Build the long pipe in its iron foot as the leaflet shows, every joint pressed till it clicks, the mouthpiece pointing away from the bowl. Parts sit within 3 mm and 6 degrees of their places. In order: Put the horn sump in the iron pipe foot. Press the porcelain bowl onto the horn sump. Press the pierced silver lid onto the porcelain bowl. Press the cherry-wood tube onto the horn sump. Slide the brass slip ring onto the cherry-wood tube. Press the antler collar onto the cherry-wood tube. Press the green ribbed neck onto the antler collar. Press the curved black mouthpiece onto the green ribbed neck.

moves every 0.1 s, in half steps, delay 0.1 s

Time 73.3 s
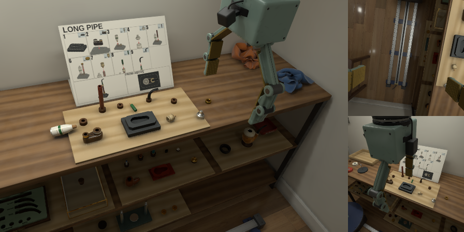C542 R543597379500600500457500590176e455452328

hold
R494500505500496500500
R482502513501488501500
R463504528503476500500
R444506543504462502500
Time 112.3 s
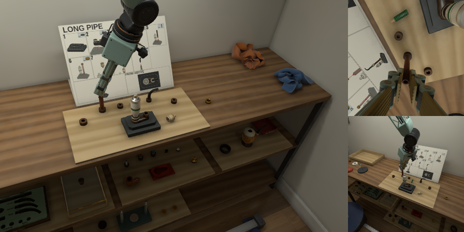C542 R450653450460592503493500400015e443483386

R500466500
R500438500
R500418500
R509398498
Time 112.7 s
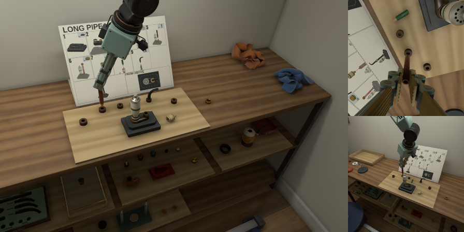C542 R450642450461592504492501400014e439476381

R522388494
R549394483497500503500
R573412474498502504500
R598438468498502504500
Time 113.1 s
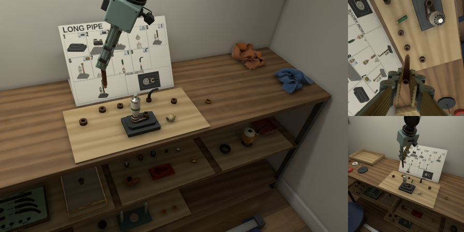C542 R459620447461592504492501400015e438466371

R609456463498502504500
R612470463497502503500
R608478464499504501500
R595504468
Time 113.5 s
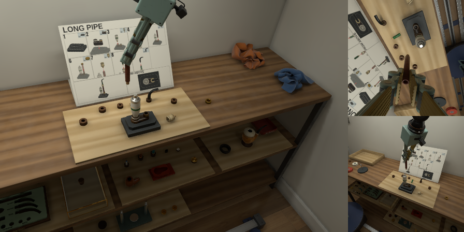C542 R481612439459591505489500401015e450468364

R579534471499502499500
R547570484
R520588492
R504586499
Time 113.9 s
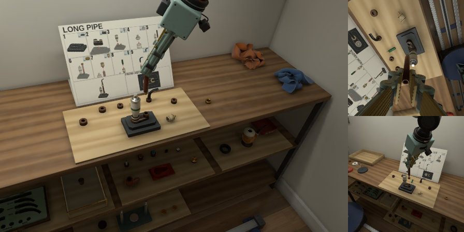C542 R492621435458591505489500401015e458474364

R501570499
R500548500
R500532500
R500516500
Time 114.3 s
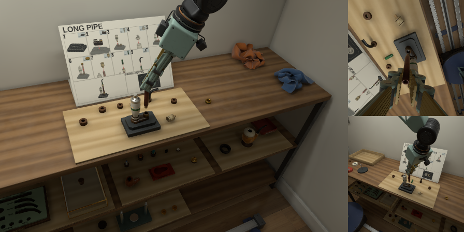C542 R492634436459591504489500401015e462481368

hold
hold
hold
R501508499
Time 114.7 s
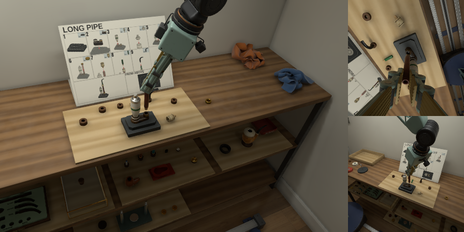C542 R492635435460591505488500401015e462482368

R501518499
R501522499
R500518500
R500514500
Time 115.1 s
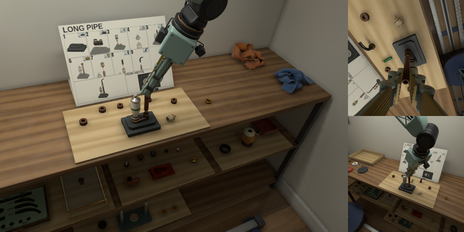C542 R493639435459591504489500401015e463484369

R500512500
hold
hold
hold
R500508500
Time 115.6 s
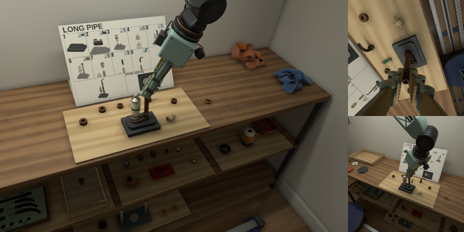C542 R493641435460591505489500401015e464485370

R500516500
R500520500
R500518500
hold
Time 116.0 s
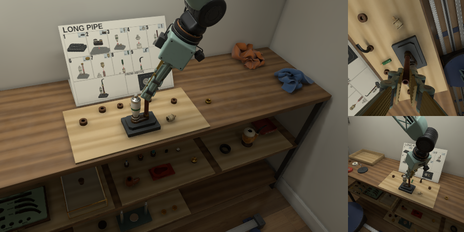C542 R493642435459591505489500401014e464486370

hold
R500508500
R497500500
R497494500
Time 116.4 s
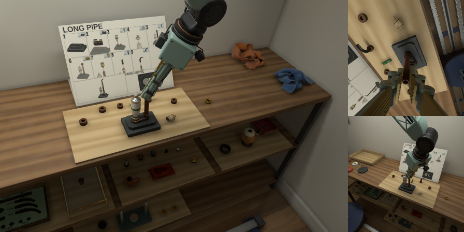C542 R493642435459591505489500401014e464486370

R500490500
R500490500
R500496500499500501500
hold
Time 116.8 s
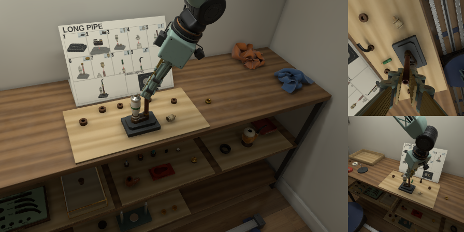C542 R492641435460591505488500401014e464485370

hold
hold
R500504500
R500510500500500500515
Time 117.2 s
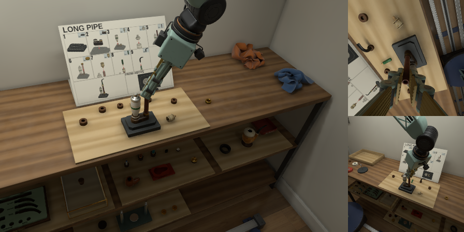C542 R492641435460591504488500401014e464485370

hold
hold
hold
hold
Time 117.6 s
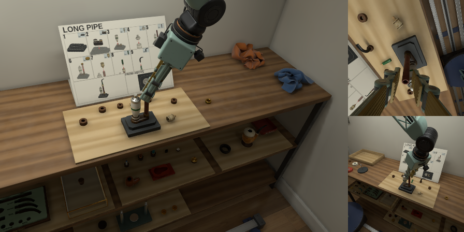C542 R492642435460591504488500401030e464486370

hold
R500486500
R500470500
R500442500
R504428502503500497500
R516430512515500481500
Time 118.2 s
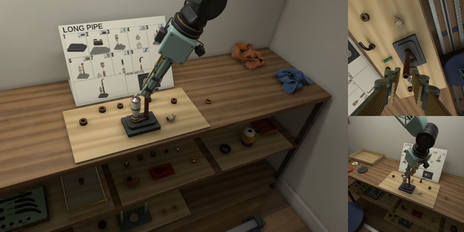C542 R492636435460591505488500401030e462482369

R531450523531500463503
R538472530540500455500
R544486530542500454504
R544498528536498456500
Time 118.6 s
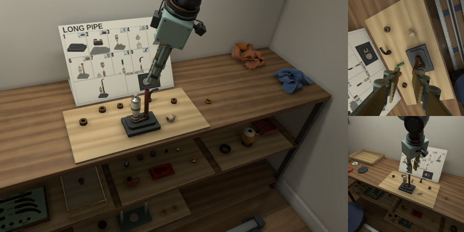C542 R498625440479595522491520403033e452467359

R540500523526498463500
R538504524519498467500
R538506527516498470500
R536506522511498471500
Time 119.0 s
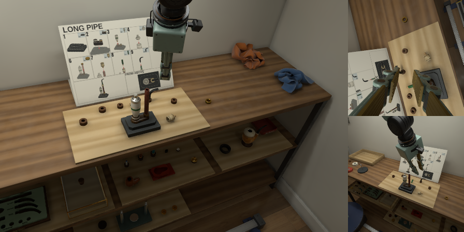C542 R507626446505591542502542409034e447461355

R534508520507500475503
R533508524505500476500
R531508523501498477504
R527510518498498480500
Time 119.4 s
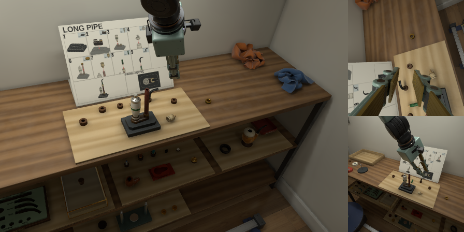C542 R514627450518587546510545411037e447462357

R526510520497498481500
R526510520495500483500
R526508520497500484500
R522506515496500487503
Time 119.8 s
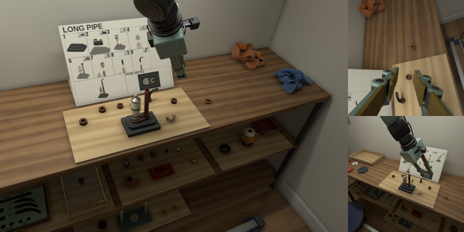C542 R520629454529585544517541410038e446465363

R516504512496500490500
R514502512498500491500
R515502513496500493500
R516502512496500493500
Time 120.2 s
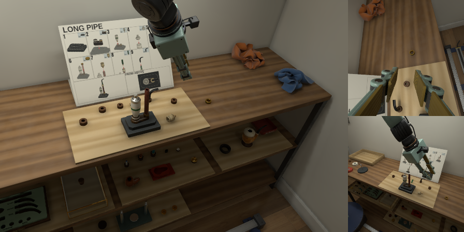C542 R523630456533584543520538410041e446467365

R514502512496498493500
R512502510495498494500
R512504510495500494500
R515504511495500494500
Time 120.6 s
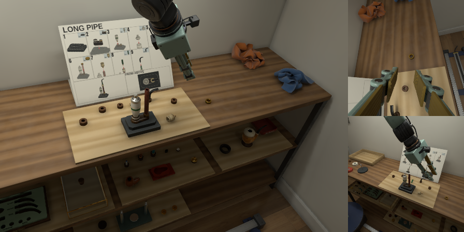C542 R525632458537584541523534409041e446469367

R518504511493500495500
R522508515490498495500
R523510520487498495500
R525512518487498495500
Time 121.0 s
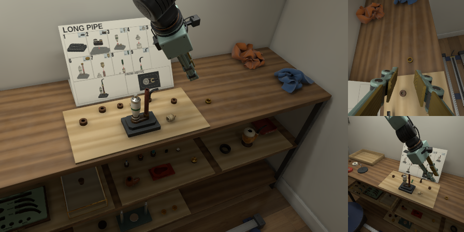C542 R529633460540583538525530408041e447471370

R527512521487498495504
R530518521487496498500
R534518523487496498500
R534520523487496501500
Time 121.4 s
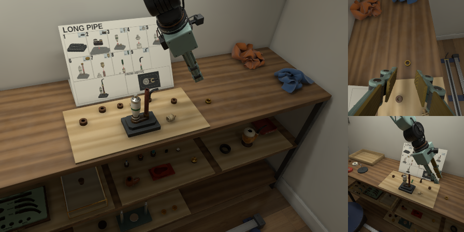C542 R534637464541586531527521406045e449477375

R537528526486494502500
R538530524484492506500
R540534526484492509500
R537536526484494512500
